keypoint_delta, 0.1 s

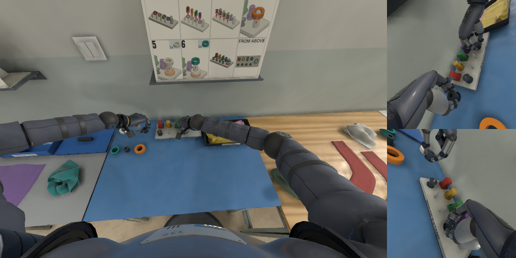R -56 617 468, 3 99 14, -67 -8 73, 10, tips 14 32 124, 24 55 126, 6 59 125, -10 43 57, -22 41 51. L -273 574 446, -3 99 13, -61 9 -79, 10, tips 14 -32 124, 23 -59 125, 6 -55 126, -10 -43 56, -22 -42 51. Base. Head 0 52. Camera 658, 0 79 62, 100 0 0

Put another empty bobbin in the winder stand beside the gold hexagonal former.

R500505500493500508506501493t502509498i499494498m501496499r500500500l500500500 L500500500506499507493501491t501493498i500503500m500504498r500501501l500500500 B500500500 E500500
